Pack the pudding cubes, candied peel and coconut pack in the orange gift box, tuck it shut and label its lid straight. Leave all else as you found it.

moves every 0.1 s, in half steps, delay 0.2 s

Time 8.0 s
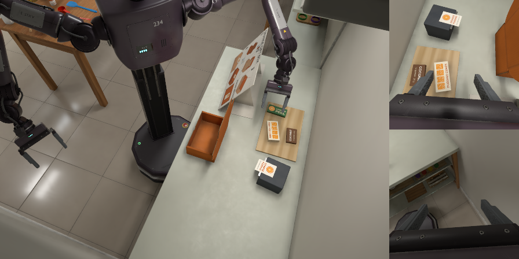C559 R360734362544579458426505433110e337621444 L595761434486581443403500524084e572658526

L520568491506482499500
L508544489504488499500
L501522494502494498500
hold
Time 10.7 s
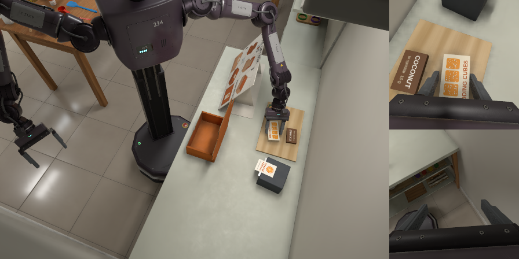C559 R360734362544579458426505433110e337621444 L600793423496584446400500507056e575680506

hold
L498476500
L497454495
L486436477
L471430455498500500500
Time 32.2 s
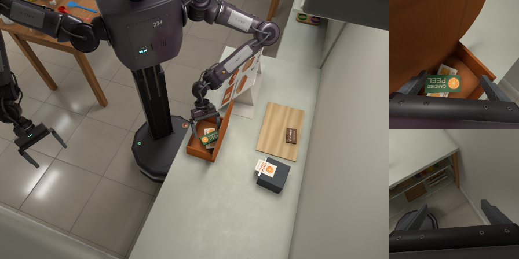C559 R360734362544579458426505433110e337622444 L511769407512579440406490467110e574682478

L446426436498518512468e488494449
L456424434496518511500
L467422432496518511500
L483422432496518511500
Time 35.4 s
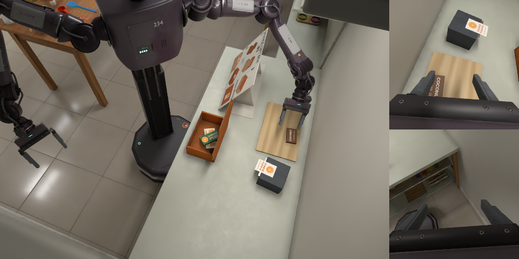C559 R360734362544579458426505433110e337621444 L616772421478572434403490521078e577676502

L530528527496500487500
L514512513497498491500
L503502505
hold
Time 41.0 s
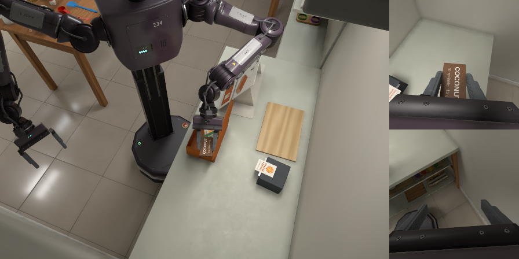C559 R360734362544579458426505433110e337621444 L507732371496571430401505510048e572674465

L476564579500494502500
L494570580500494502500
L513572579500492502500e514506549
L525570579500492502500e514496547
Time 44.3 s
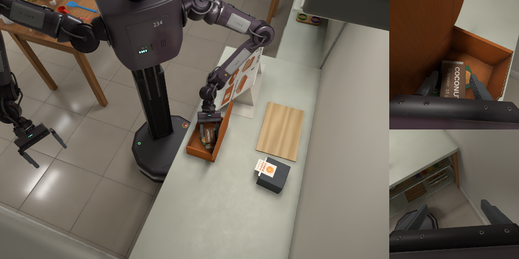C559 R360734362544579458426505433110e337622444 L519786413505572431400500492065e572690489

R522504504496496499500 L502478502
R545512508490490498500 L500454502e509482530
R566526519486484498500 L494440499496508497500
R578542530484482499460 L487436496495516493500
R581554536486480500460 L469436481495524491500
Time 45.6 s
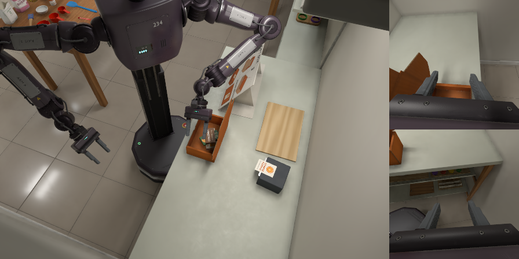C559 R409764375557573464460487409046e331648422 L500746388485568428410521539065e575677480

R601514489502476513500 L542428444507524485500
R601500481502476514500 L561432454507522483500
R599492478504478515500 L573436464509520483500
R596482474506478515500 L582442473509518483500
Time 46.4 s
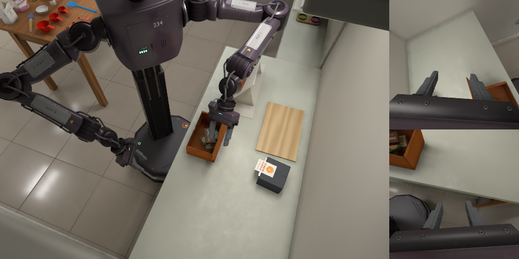C559 R452762364549586488497488401046e348677397 L531720372485581443434534567065e577658477

R578458469508476522500e615514422 L600468523518516477500
R574462472507474521500 L589476527519514473500
R564470480507474521500 L571482526519512473500
R546480490507478517500 L545486520516510478500
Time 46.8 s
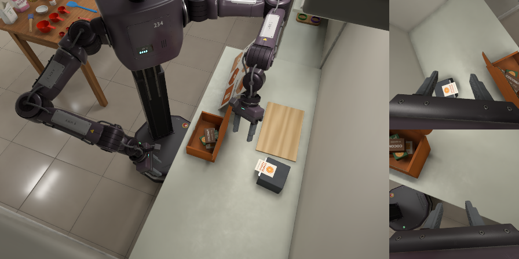C559 R469754357536593502517495402046e371680381 L551714377494589456448535578065e577651479

R531490495506484513500 L522490512513508482500
R512498500503492509500 L507494505
hold
R496498501
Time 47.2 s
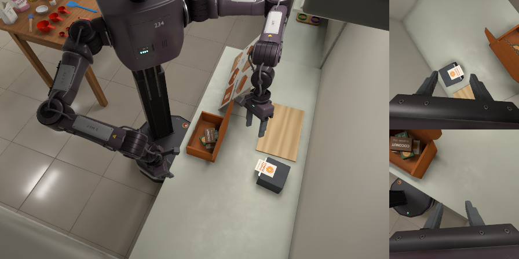C559 R475752355528596508527500404046e387678375 L557712378501593463456534583065e576648475

R498498502
hold
hold
L498500500
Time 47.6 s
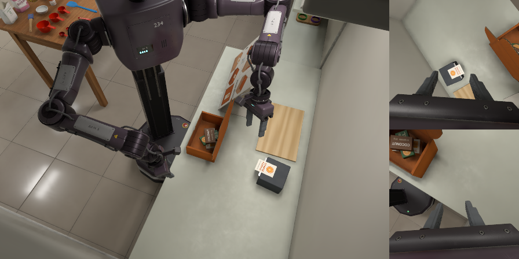C559 R475752355528596508527500404046e387678375 L556712379502593463456534583065e576648475

L496500499
hold
hold
hold
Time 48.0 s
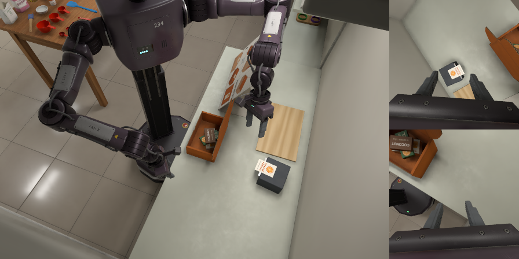C559 R475752355528596508527500404046e387678375 L556712378502593463456534583065e576648475

B500498503
B499491510
B497482521
B496472533
B496463543
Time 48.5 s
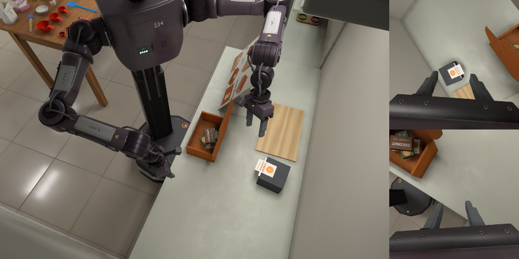C559 R476752355527596509529500404046e387678372 L557713380502593463454534582065e572648478

B496456552
B495450559
B494444565
L500500502 B495440570
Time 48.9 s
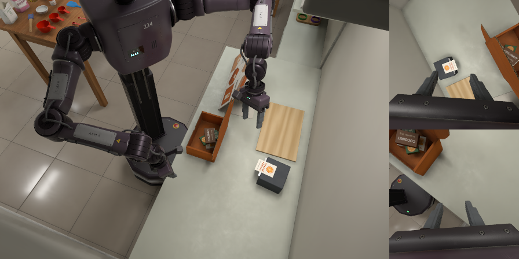C559 R478752355526596513544500410046e387678358 L553712392509593464441534573065e554648491

B495438574
B495438574
B495438573
B495440571
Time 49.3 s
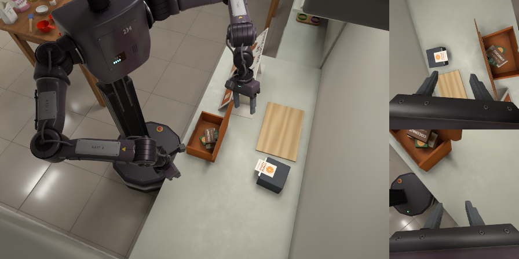C559 R480752355523596518561500421046e392678338 L547712407515593466428534560065e526648505

B495444567
B495449561
B495455553
B496462544
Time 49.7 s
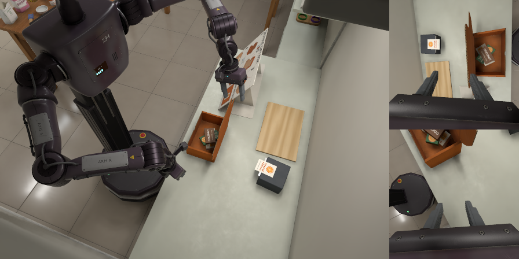C559 R483752355518596522576500435046e401678321 L538712420522593470417534544065e497648511

B497471535
B498480524
B498490512
hold
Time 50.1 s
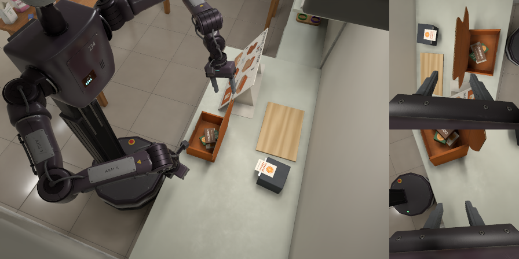C559 R485752356515596525584500446046e406678313 L530712426526593474412534533065e481648512

hold
hold
hold
hold
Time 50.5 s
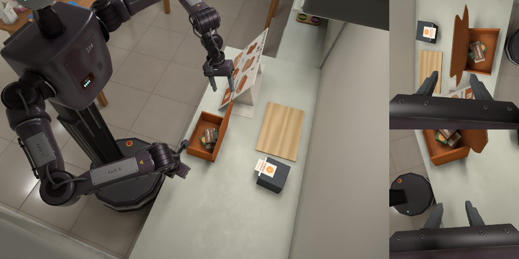C559 R485752357515596524584500447046e407678312 L530712428526593473412534532065e480648512

hold
hold
hold
hold
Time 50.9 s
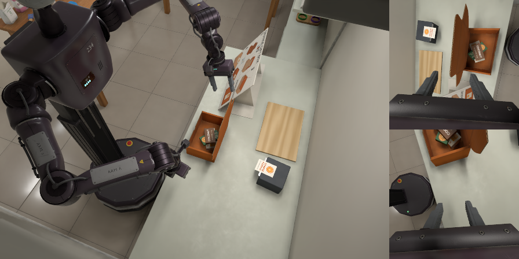C559 R485752356515596525584500446046e406678312 L530712427526593474412534532065e480648512

R514494513505502495500 L498512498498500500500
R534488524512502492500 L499528494496502497500
R557482534518504487500 L497540493494502497500
R574474543521504485500 L497546493496502497500
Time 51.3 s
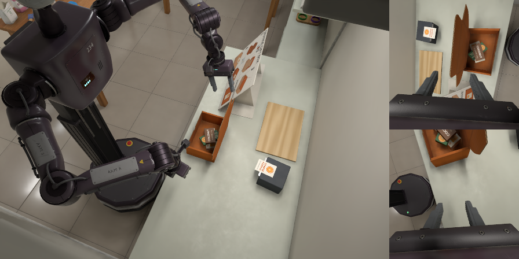C559 R489751359518594528584500446046e408679313 L530715427527592472412535532065e480649513

R579470546514502490500 L497540495502502500500
R579470546 L498528498506500503500
R572480545493500505500 L498512500
R558494542482498513500
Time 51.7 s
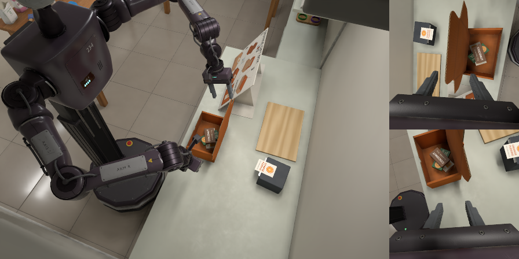C559 R504746367525589537583500444046e418678321 L530723426526592472412535533065e481653512

R537500533480496513500e576452588 L496498501
R517502517482496509500
hold
hold
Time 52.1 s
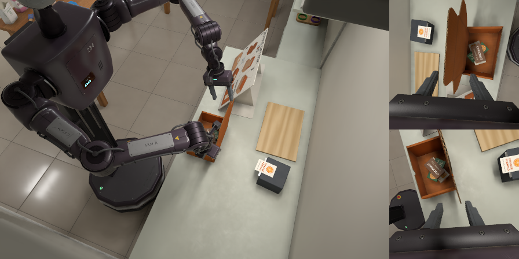C559 R517745375516595526584500446046e434670338 L531725426526593473412534533065e481653511

R495498495
hold
R498502502498500500500 L500500500
R499514504 L505514497
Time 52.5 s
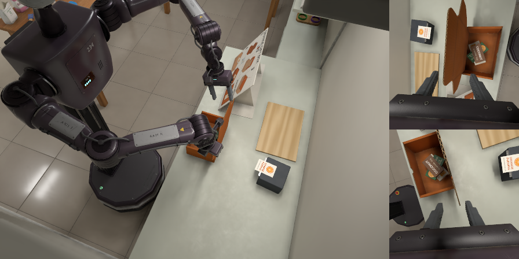C559 R516745375516595525584500446046e434669338 L530724425526593473412534533065e481653511

R503530507 L508530491
R505544509 L511542486
R504550511500500500460 L511546484502500500460
R503540509500502500460 L509538485500500498460
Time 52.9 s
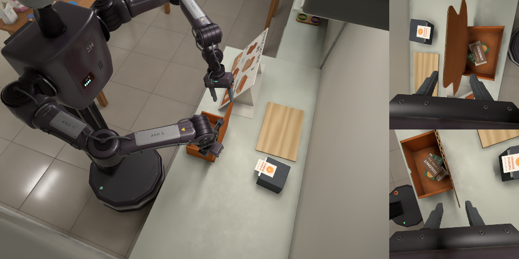C559 R517750376516596524584500446046e436672342 L532729424526593473412534533065e483655509

R501528506500500498460 L504528490500500498460
R495512505500500498500 L499512496
R494502501500500500470 L496502497500500500460
L496498499500500500465
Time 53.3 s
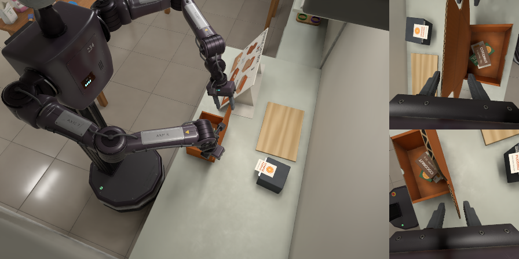C559 R519758378516596524584500446023e437675345 L534737422526593474412534533043e484657506

L498498500
R496498497
R496498497500502500500
hold
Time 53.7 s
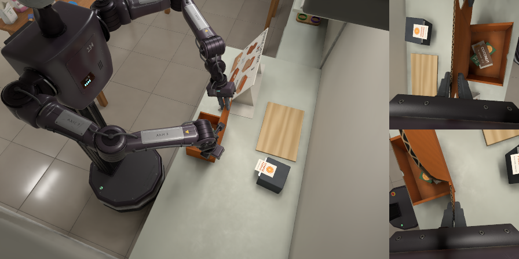C559 R519758378516596524585500447002e437675346 L534737422526593473412534533003e484657505

hold
R491498490 L491500494496500489500
R489498484 L486500487493500481500
R485498479 L483502483490500474500
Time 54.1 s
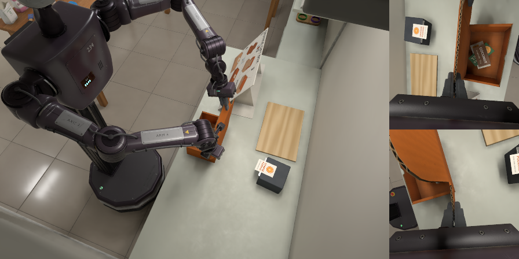C559 R519758378516596524584499446002e436675345 L534737421526593473412535533002e484658507

R484498475 L481504479489502470500
R484498473 L480504476487500467500
R484498473 L480506476488500465500
R484498473 L480506476488500465500
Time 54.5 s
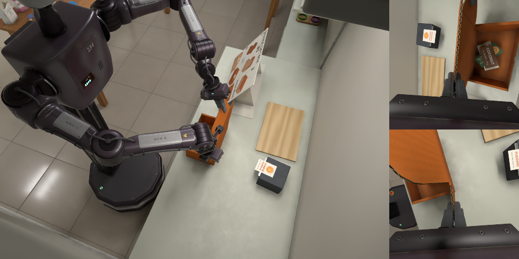C559 R517758373517596524584499446002e434675341 L531738417547581465423557529002e481661512

R486498475 L481506479489500470500e497516504
R487498480 L483504481490500474500
R489498482 L486504485492502478540
R491498490 L491502492496502487540
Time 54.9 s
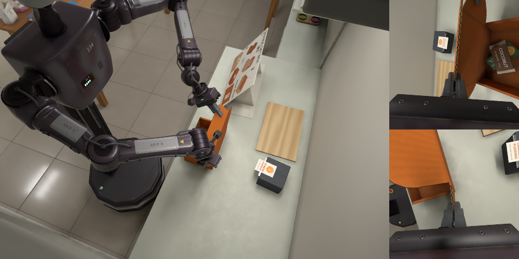C559 R515758368516596524584499446002e432675337 L527739412564565459439576523002e480665514

L494500497499500496540
L496500499500500500540
L496500499500500500540
hold
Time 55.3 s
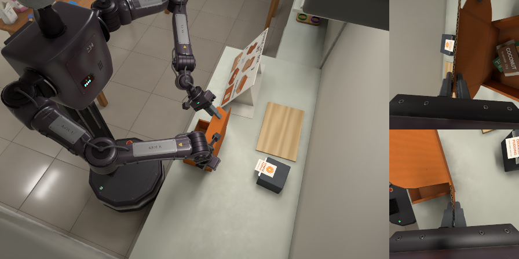C559 R514758366516596524584499446002e432675336 L527740411568560458443579521024e480666514

hold
hold
hold
hold
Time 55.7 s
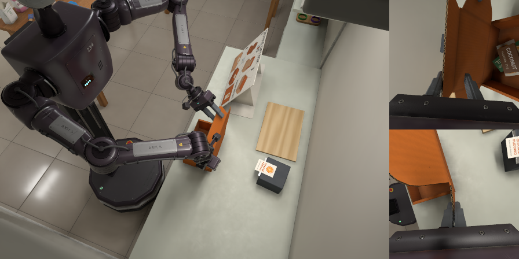C559 R514758366516596524584499446002e432675336 L527740411568560458443579521055e480666514

L496496501
L485484508
L471470517
R494498499 L465460528501500506500
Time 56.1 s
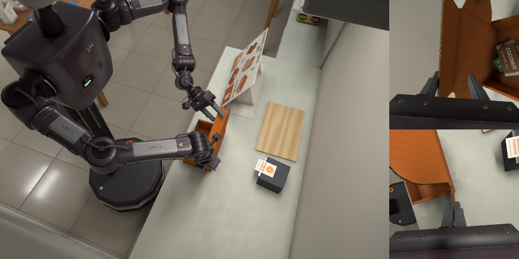C559 R515758366516596524584499446002e432675336 L526739412568560458443579521056e479665515

L467458539502498513500
R496498499 L488468547503496521500
L512482551503496531497
L528492549504494535500
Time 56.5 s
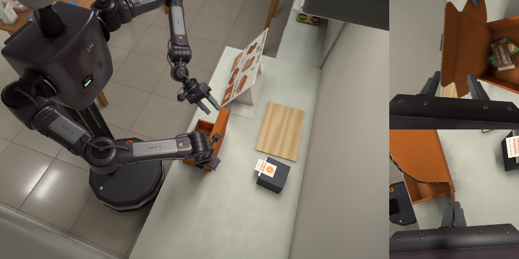C559 R514758366516596524584500446002e432675336 L520731418564565459438575521056e474662524

L533500546506494536500
L534508536506494536500
L536514528504494535500
L537520521504496535500
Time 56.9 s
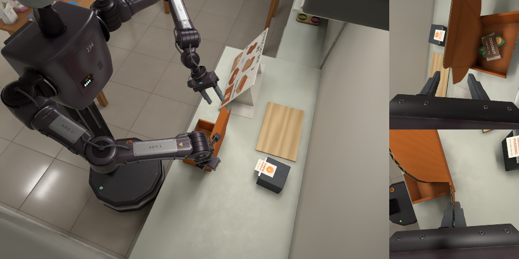C559 R514758366516596524584500446002e432675337 L527731430544582464418553520056e473659525

L538528515504496533500
L537534510504496533500
L535540508504496533500e538498431
L532540505504496533500
